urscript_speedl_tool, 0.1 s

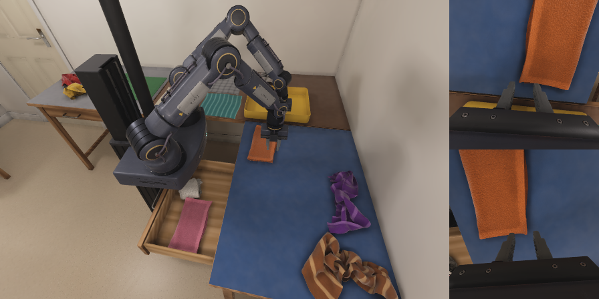R 189 705 680, 5 100 -2, 97 -6 -22, 33. L 246 706 876, 5 100 -2, -98 6 21, 33. Base. Camera 1589, -3 72 69, 100 5 0

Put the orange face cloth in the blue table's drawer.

speedl(in_tool([0.006, -0.041, -0.003, -0.13, 0.01, 0.00]), a=5) # right
rq_move(178) # right
speedl(in_tool([0.005, 0.045, -0.002, 0.13, 0.00, 0.00]), a=5) # left
rq_move(178) # left
set_base([0.000, 0.000, 0.00])
